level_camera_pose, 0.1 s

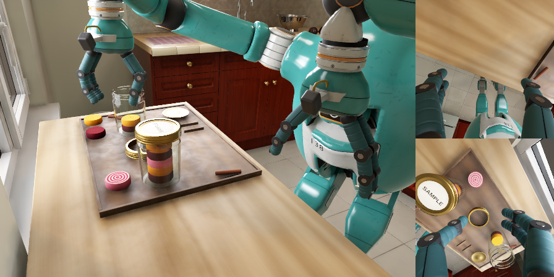R -183 194 572, -4 100 1, -99 -4 17, 59, tips 0 -39 145, 12 38 146, -12 37 146. L 171 233 387, 0 100 0, -71 0 71, 126, tips 0 75 145, 12 -74 147, -12 -74 147. Base. Camera 363, 1 45 89, 100 -2 0
R454548393496600501401496517059t500500500i500500500m500500500 L543558347500600500429500571126t500500500i500500500m500500500 B500500500

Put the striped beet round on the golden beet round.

R455549391497600501406497534060t500499500m500501500
